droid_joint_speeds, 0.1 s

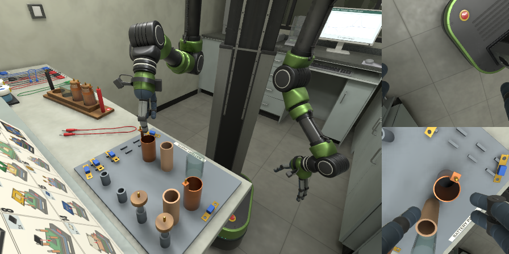R joints 2 -9 129 14 -83 161, 443 -202 1015, 0 -1 -100, -94 -34 0, 57, tips 0 -37 145, 12 37 147, -12 37 147. L joints 46 -12 70 -1 -106 0, 167 318 672, -11 -10 -99, -69 -70 15, 126, tips 0 75 145, 12 -74 147, -12 -74 147. Torso joints 733. Base. Camera 871 81 1337, -79 -26 -56, -35 93 6

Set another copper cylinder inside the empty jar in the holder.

[-0.09, 0.02, -0.01, -0.08, 0.00, 0.07, 0.55, 0.000, 0.000, 0.000, 0.000, 0.000, 0.000, 0.000, 0.000, 0.000, 0.04, 0.06, -0.09, -0.02, 0.01, -0.04, 0.00, 0.000, 0.000, 0.000, 0.000, 0.000, 0.000, 0.000, 0.000, 0.000, 0.000, -0.003, -0.008, 0.00]
